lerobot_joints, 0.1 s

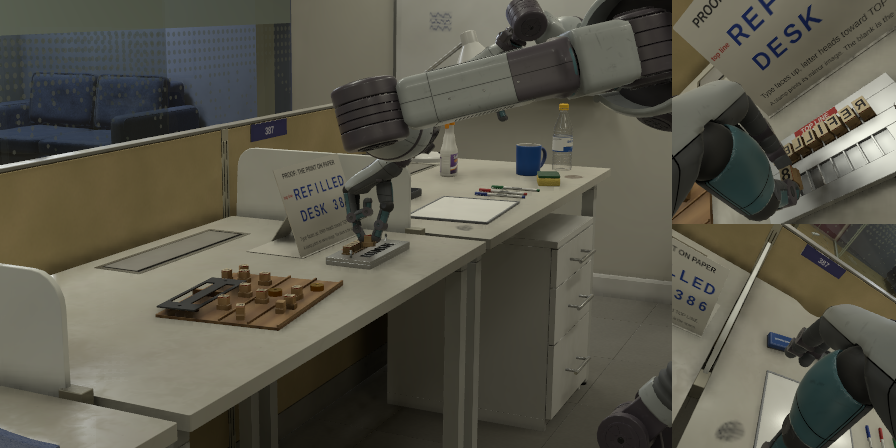R joints 77 55 -34 129 52 -97 51, 647 -249 288, 0 0 -100, 100 0 0, 119, tips 21 -14 152, 30 130 154, 6 130 155. L joints 102 45 -93 116 40 -91 87, 677 160 63, -12 15 -98, -96 -27 8, 3, tips 21 -41 153, 24 -74 155, 9 -55 79. Torso joints 419. Base. Camera -602 2032 555, 58 -79 -20, -81 -59 0
{"right_j1.pos": 77.3, "right_j2.pos": 55.3, "right_j3.pos": -34.4, "right_j4.pos": 129.1, "right_j5.pos": 51.7, "right_j6.pos": -97.4, "right_j7.pos": 50.8, "right_grip.pos": 100, "right_thumb_x.pos": 21.3, "right_thumb_y.pos": -13.6, "right_thumb_z.pos": 151.9, "right_index_x.pos": 30.0, "right_index_y.pos": 129.6, "right_index_z.pos": 153.6, "right_middle_x.pos": 5.7, "right_middle_y.pos": 130.3, "right_middle_z.pos": 154.5, "left_j1.pos": 102.2, "left_j2.pos": 44.7, "left_j3.pos": -93.1, "left_j4.pos": 116.0, "left_j5.pos": 39.9, "left_j6.pos": -90.6, "left_j7.pos": 86.7, "left_grip.pos": 3, "left_thumb_x.pos": 21.5, "left_thumb_y.pos": -40.8, "left_thumb_z.pos": 152.9, "left_index_x.pos": 23.9, "left_index_y.pos": -73.6, "left_index_z.pos": 154.8, "left_middle_x.pos": 9.0, "left_middle_y.pos": -55.3, "left_middle_z.pos": 79.1, "t1.pos": 419.3, "forward.pos": 0.0, "left.pos": 0.0, "turn_left.pos": 0.0}

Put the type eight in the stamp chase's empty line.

{"right_j1.pos": 77.3, "right_j2.pos": 55.3, "right_j3.pos": -34.4, "right_j4.pos": 129.1, "right_j5.pos": 51.7, "right_j6.pos": -97.4, "right_j7.pos": 50.8, "right_grip.pos": 100, "right_thumb_x.pos": 21.2, "right_thumb_y.pos": -13.5, "right_thumb_z.pos": 151.9, "right_index_x.pos": 30.0, "right_index_y.pos": 129.5, "right_index_z.pos": 153.6, "right_middle_x.pos": 5.7, "right_middle_y.pos": 130.2, "right_middle_z.pos": 154.5, "left_j1.pos": 101.6, "left_j2.pos": 44.6, "left_j3.pos": -93.3, "left_j4.pos": 115.8, "left_j5.pos": 39.3, "left_j6.pos": -90.3, "left_j7.pos": 86.8, "left_grip.pos": 0, "left_thumb_x.pos": 24.3, "left_thumb_y.pos": -53.8, "left_thumb_z.pos": 148.9, "left_index_x.pos": 25.9, "left_index_y.pos": -60.4, "left_index_z.pos": 150.1, "left_middle_x.pos": 9.0, "left_middle_y.pos": -56.1, "left_middle_z.pos": 78.3, "t1.pos": 419.3, "forward.pos": 0.0, "left.pos": 0.1, "turn_left.pos": 0.0}
